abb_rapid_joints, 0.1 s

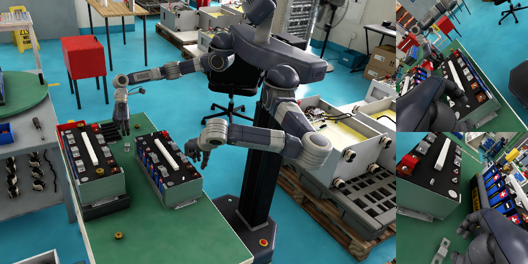R joints 53 65 -77 62 97 -75 -70, 548 -272 100, -1 1 -100, 32 95 0, 30, tips 16 24 125, 24 69 125, 6 69 126, -10 40 66, -21 39 59. L joints 69 84 -83 97 118 -80 -63, 413 227 233, 0 0 -100, 0 100 0, 29, tips 15 -25 124, 23 -68 125, 6 -69 125, -10 -41 66, -22 -39 60. Torso joints 611. Base. Camera 869 1010 962, -41 -73 -55, -89 46 6
T_ROB_R: MoveAbsJ [52.7,65.3,-76.6,61.9,97.0,-75.1,-69.8], vmax, fine, tool0;
T_ROB_R: g_MoveTo 29.5;
T_ROB_R: Set_thumb [15.6,24.2,124.7];
T_ROB_R: Set_index [23.6,68.8,125.2];
T_ROB_R: Set_middle [6.0,68.7,125.5];
T_ROB_R: Set_ring [-9.8,40.5,65.6];
T_ROB_R: Set_little [-21.0,38.6,59.2];
T_ROB_L: MoveAbsJ [68.6,84.5,-83.1,96.6,118.1,-80.2,-63.4], vmax, fine, tool0;
T_ROB_L: g_MoveTo 29.0;
T_ROB_L: Set_thumb [15.2,-24.7,124.4];
T_ROB_L: Set_index [23.4,-68.4,125.0];
T_ROB_L: Set_middle [6.3,-69.1,125.3];
T_ROB_L: Set_ring [-10.2,-40.7,65.6];
T_ROB_L: Set_little [-21.7,-38.7,59.8];
Set_torso [611.2];
Set_base [0.0,0.0,0.0];

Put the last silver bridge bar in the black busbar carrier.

T_ROB_R: MoveAbsJ [51.8,62.6,-78.3,58.4,96.3,-71.9,-73.5], vmax, fine, tool0;
T_ROB_R: g_MoveTo 30.0;
T_ROB_R: Set_thumb [15.4,24.3,124.8];
T_ROB_R: Set_index [23.6,68.2,125.2];
T_ROB_R: Set_middle [5.9,68.7,125.5];
T_ROB_R: Set_ring [-9.9,40.6,65.6];
T_ROB_R: Set_little [-20.7,38.6,59.2];
T_ROB_L: MoveAbsJ [68.6,84.6,-83.0,96.6,118.2,-80.2,-63.4], vmax, fine, tool0;
T_ROB_L: Set_thumb [14.9,-24.3,124.4];
T_ROB_L: Set_middle [6.3,-68.6,125.3];
T_ROB_L: Set_ring [-10.2,-40.7,65.7];
T_ROB_L: Set_little [-21.5,-38.7,60.0];
Set_base [0.0,0.1,0.0];
